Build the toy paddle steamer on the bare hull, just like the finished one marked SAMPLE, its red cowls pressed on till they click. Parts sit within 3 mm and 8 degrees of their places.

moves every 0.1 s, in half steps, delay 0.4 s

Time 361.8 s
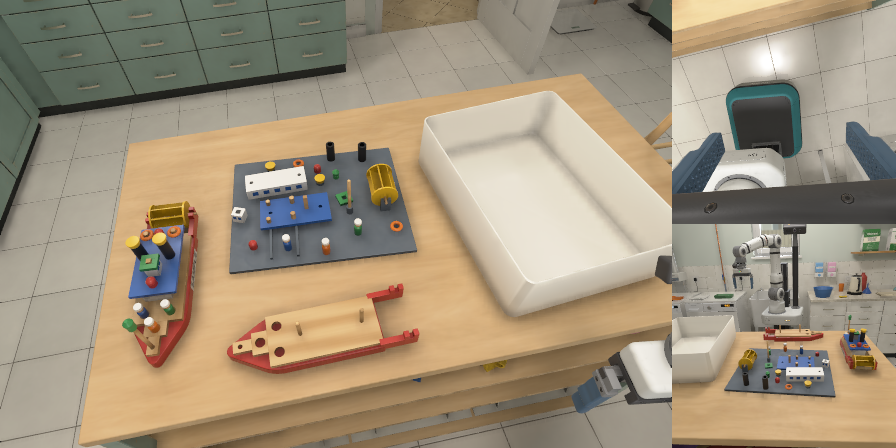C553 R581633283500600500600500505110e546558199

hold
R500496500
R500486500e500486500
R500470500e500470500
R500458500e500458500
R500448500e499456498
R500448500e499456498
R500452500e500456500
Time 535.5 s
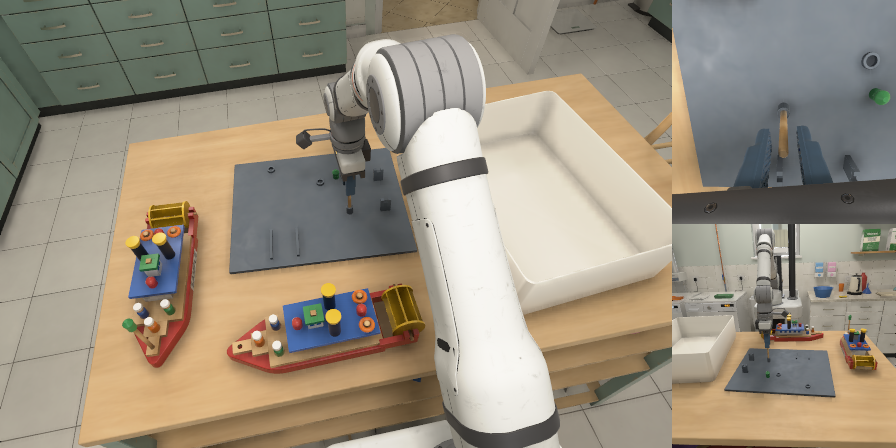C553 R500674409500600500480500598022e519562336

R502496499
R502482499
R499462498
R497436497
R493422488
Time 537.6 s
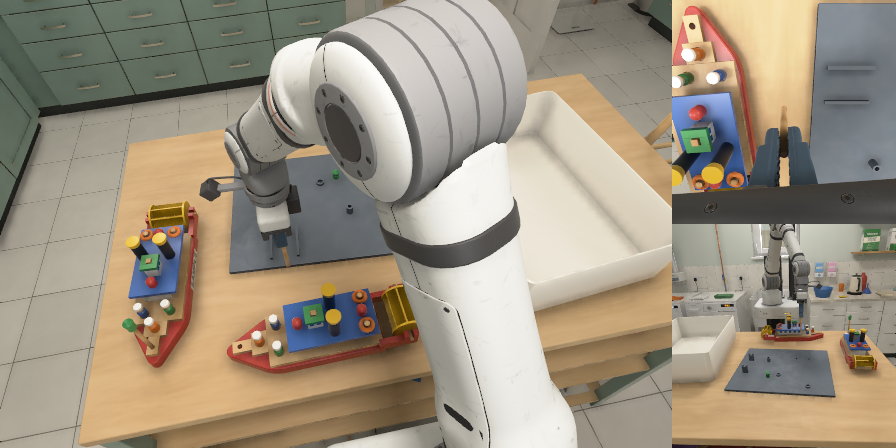C553 R467654357500600501480499598007e509536299

R449536420
R461552437
R478554464
R491544486
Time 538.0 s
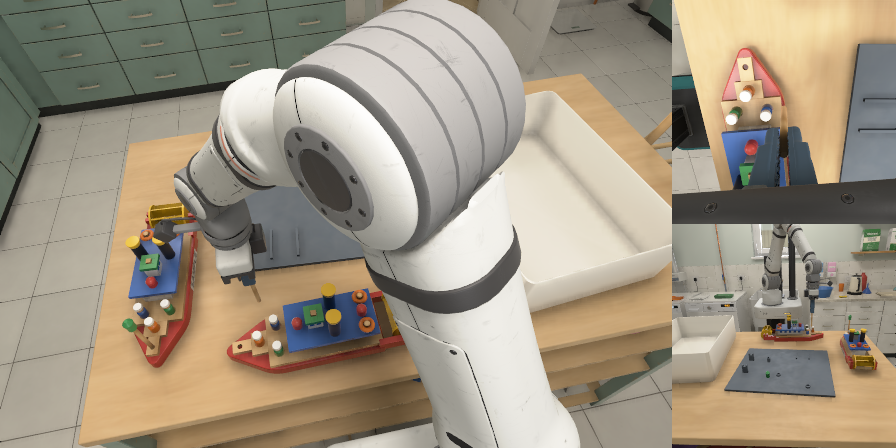C553 R455654338500600501480499598007e505534290

R500524497
hold
R500500500
hold
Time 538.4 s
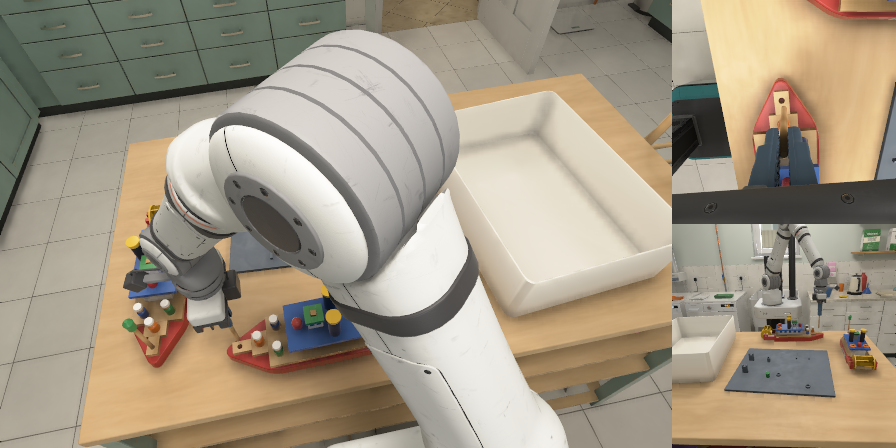C553 R446663325500600500480500598007e498537288

hold
hold
R500502500
R500506500
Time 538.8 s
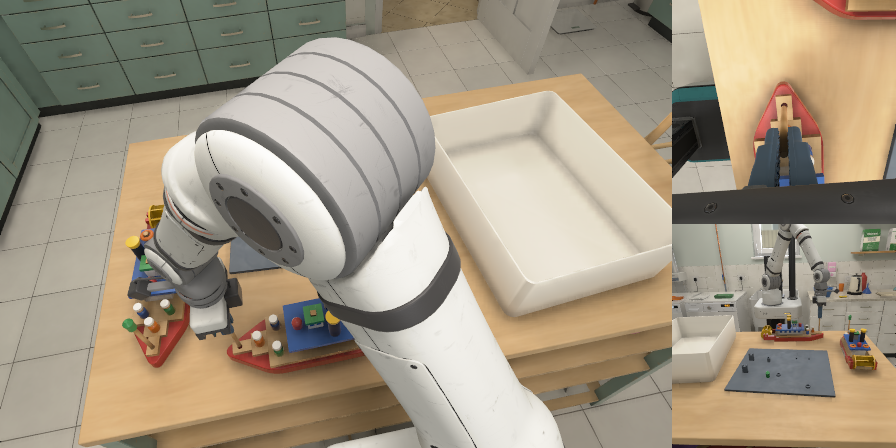C553 R446666324500600500480500598007e496538289

R500508500
R500510500
R500510500
R500510500
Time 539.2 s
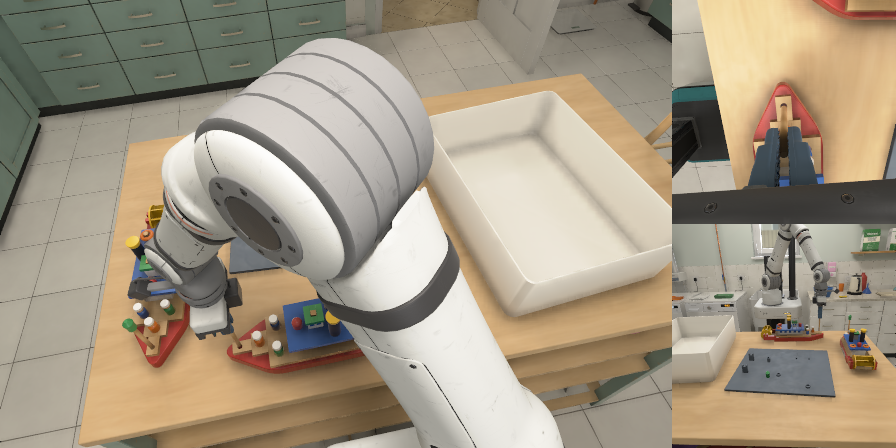C553 R446667325500600500480500598007e496538289

R500510500
R502510499
R500506500
R500502500
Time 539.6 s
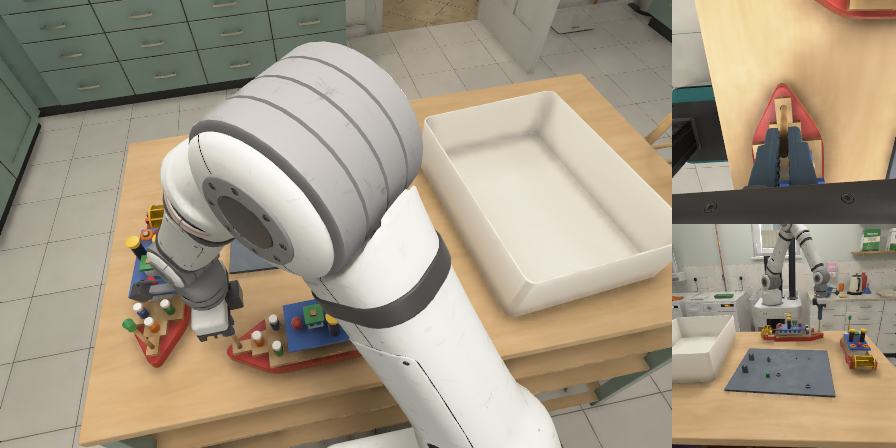C553 R446669325500600500480500598007e495539290

hold
hold
R500500500500500500510
R500500500500500500504
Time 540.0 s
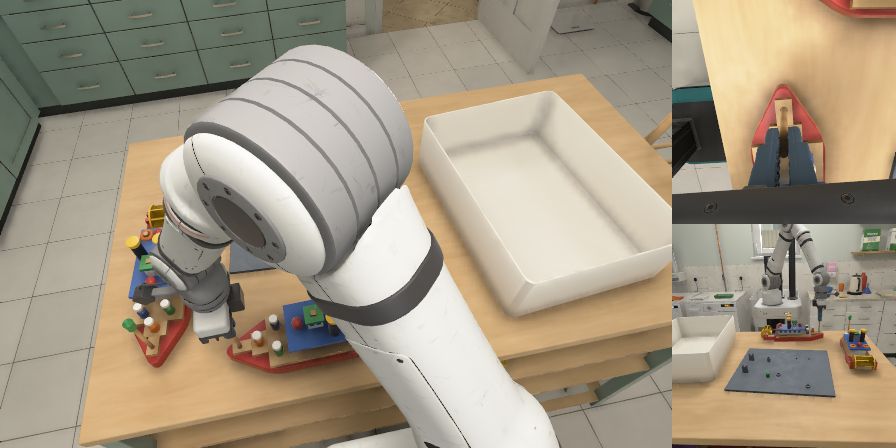C553 R446670325500600500480500598007e494539291

hold
hold
hold
hold
R500500500500500500509
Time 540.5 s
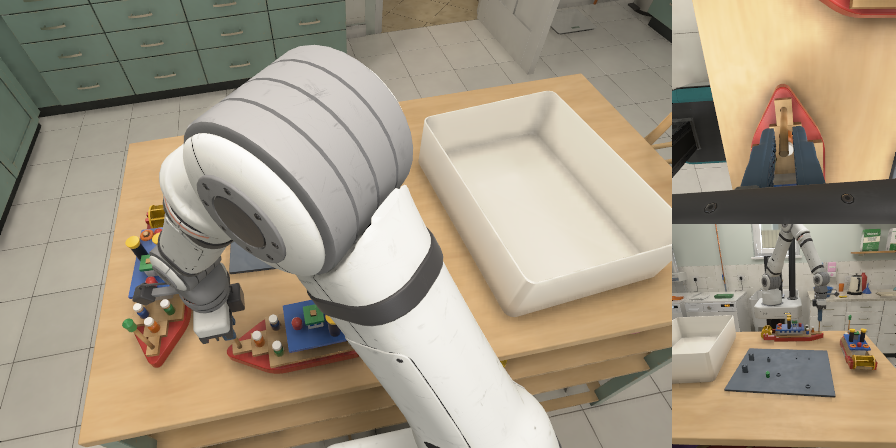C553 R446670325500600500480500598017e494540291

hold
hold
hold
R500488500
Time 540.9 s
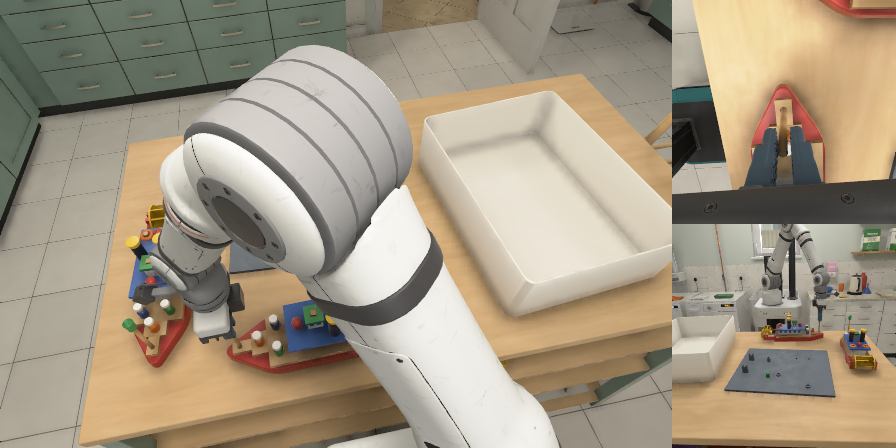C553 R446670325500600500480500598011e494540291

R500470500
R500442500
R500418500
R507422521500500500512
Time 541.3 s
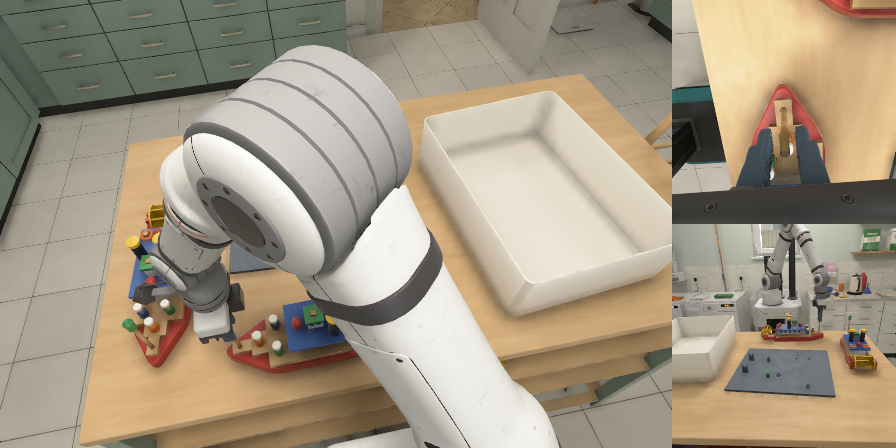C553 R446670325500600500480500598020e494540291

R522454555
R533490587
R537516599
R539524600
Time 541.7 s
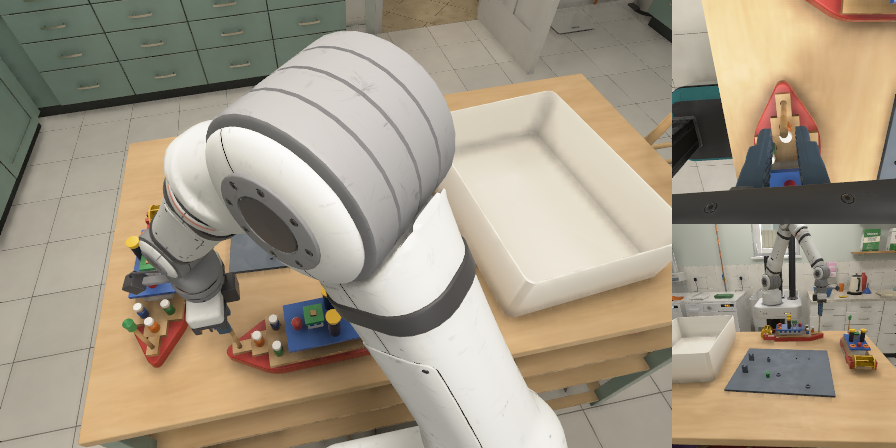C553 R446660325499600500480500598020e500535287

R541528601
R541528603
R540528602
R539528600
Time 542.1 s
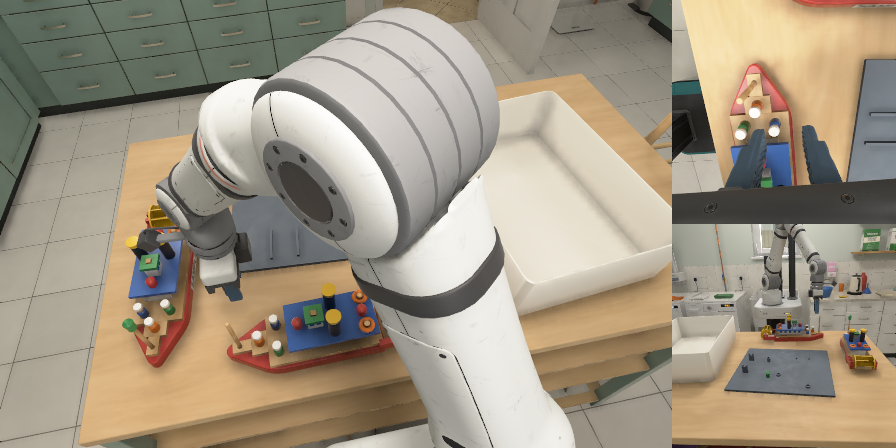C553 R451655337499600500480500598032e503536292

R540528602
R540528602
R540526602
R539526600
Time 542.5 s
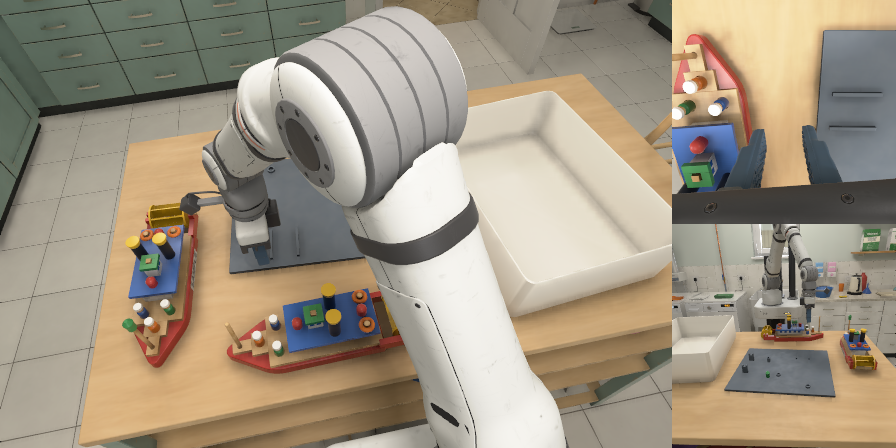C553 R460661360499600500480500598032e503542305

R540526602
R540528602
R540528602
R539528600
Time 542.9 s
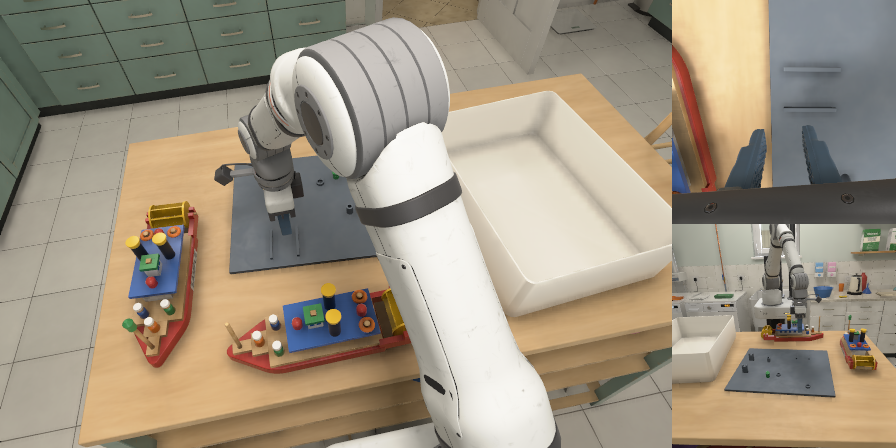C553 R468666378499600500480500598032e505550318

R539528600
R539528600
R539526600
R539526598
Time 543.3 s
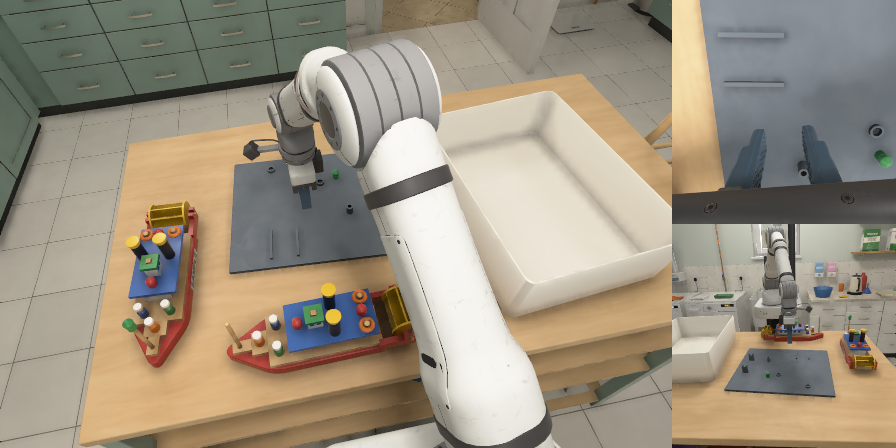C553 R477672402500600500480500598032e507561332

R538526593
R530528574
R517532546
R507526521
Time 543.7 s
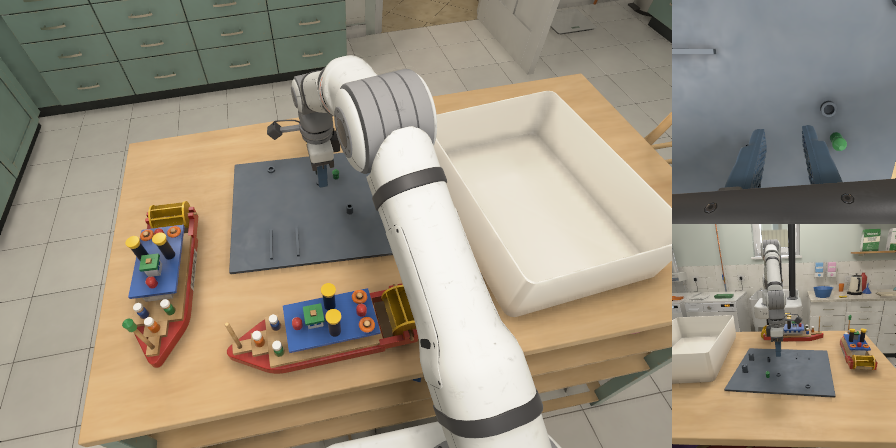C553 R485677423500600500480500598032e511577344

hold
R501502502
hold
hold
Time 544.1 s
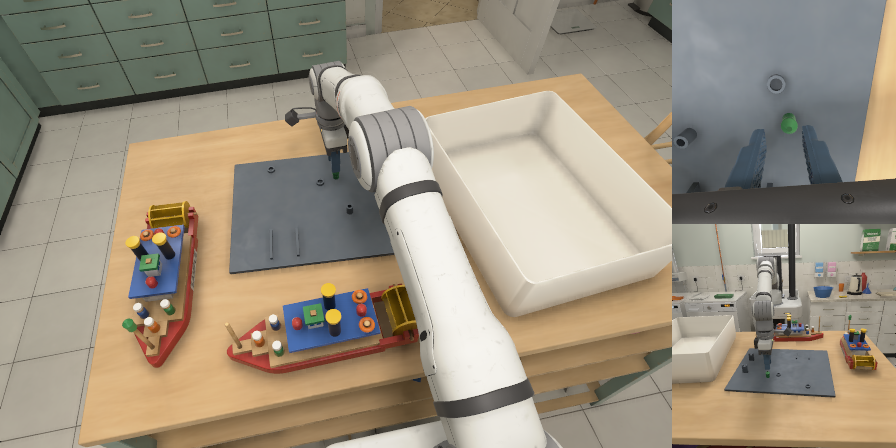C553 R492683438500600500480500598032e514596352

R499510498
R499522498
R499532498
R500530500
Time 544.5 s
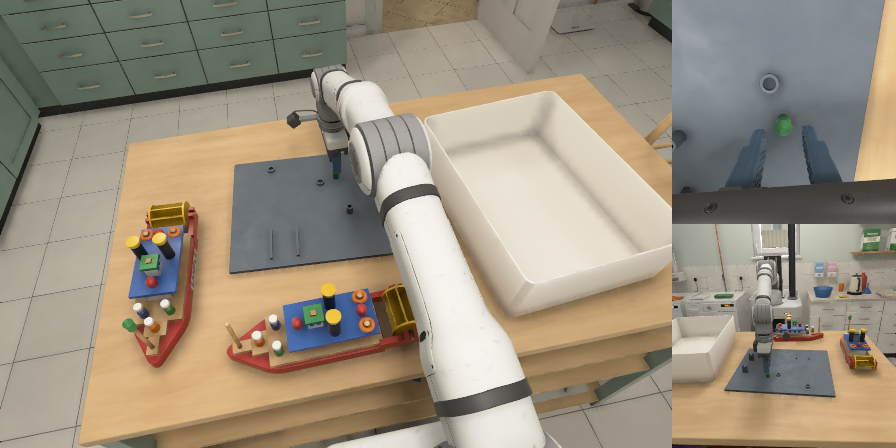C553 R492685439500600500480500598032e514598353

R500524500
R502516499
R500508500
hold
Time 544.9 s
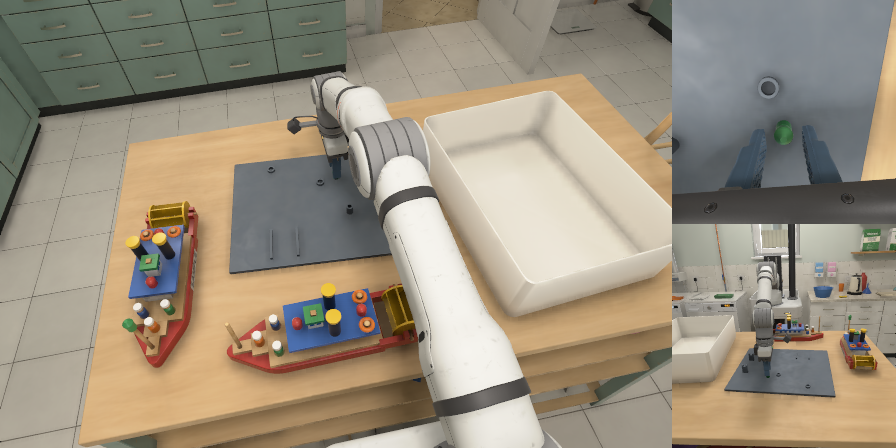C553 R492690439500600500480500598032e514600354

R500500500500500500468
hold
hold
hold
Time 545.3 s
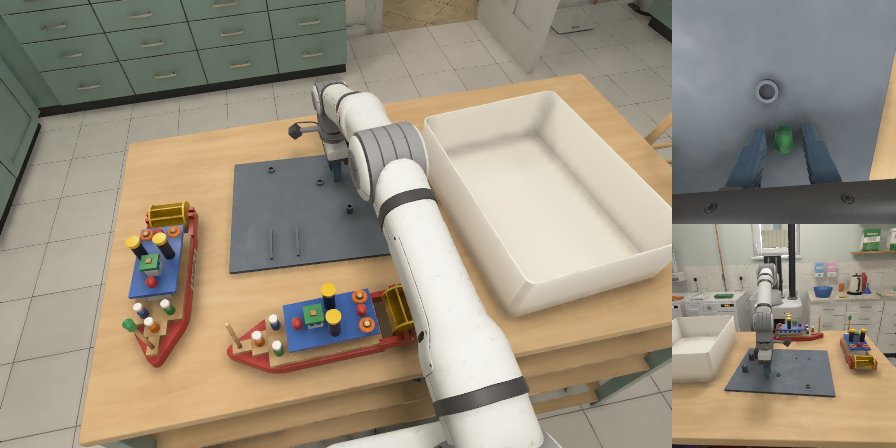C553 R492693438500600500480500598032e514602354

hold
hold
R499496498
R499482496
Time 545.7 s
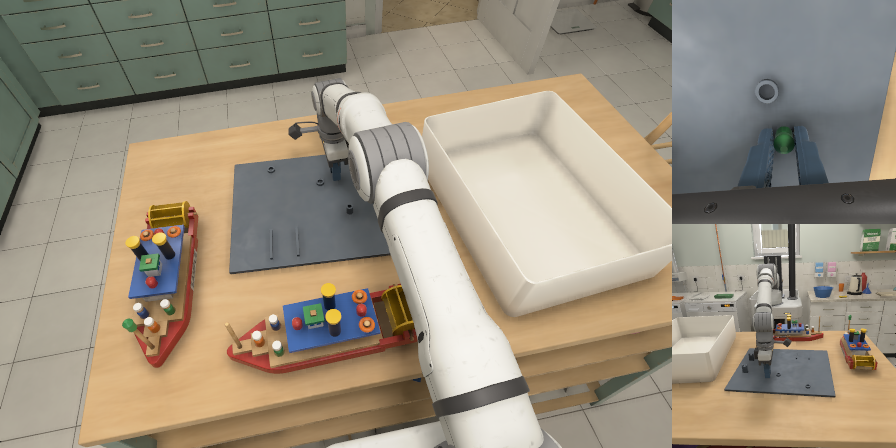C553 R492693439500600500480500598017e514602354

R495466488
R488452463
R476450437
R467452416
R462460404
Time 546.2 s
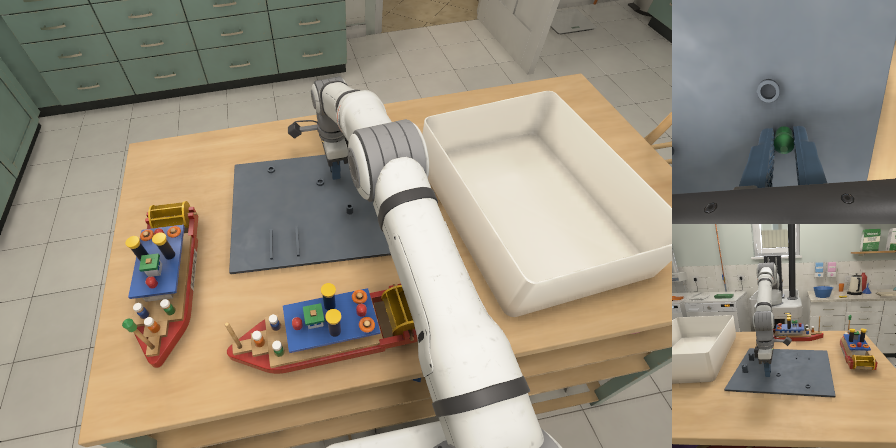C553 R492692438500600500480500598017e514601354

R460468398
R460472395
R460474395
R462474397
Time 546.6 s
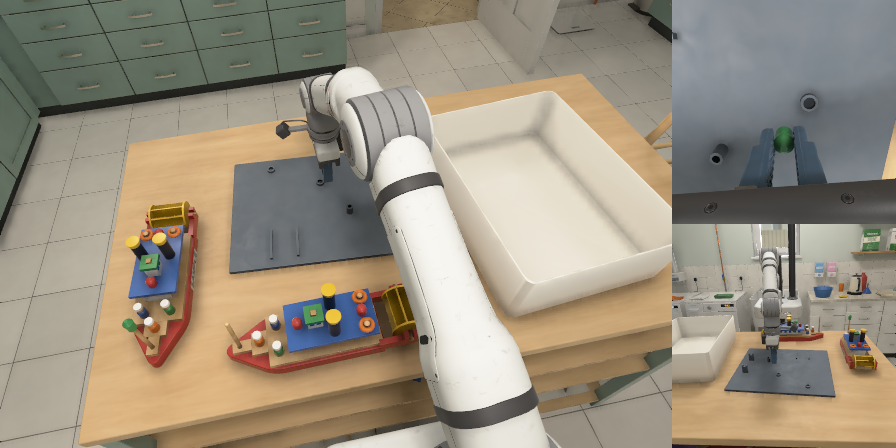C553 R486682425500600501480499598017e512583347

R460474398
R459474397
R459474397
R460474398
